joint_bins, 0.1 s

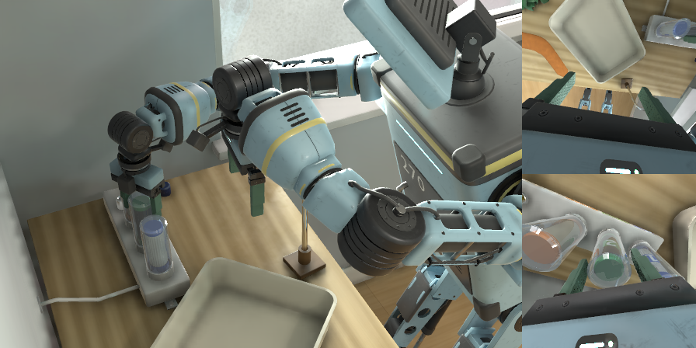R joints 95 33 -75 60 77 -92 166, 618 -305 163, 0 0 -100, -63 78 0, 72. L joints 124 7 -75 75 -78 110 -107, 468 0 426, 0 0 -100, 0 -100 0, 110. Torso joints 477. Base. Camera 729 874 1201, -24 -73 -63, -95 32 -1

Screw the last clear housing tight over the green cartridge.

130 129 123 128 131 130 92 168 128 128 128 128 128 128 128 255 128 128 128 128
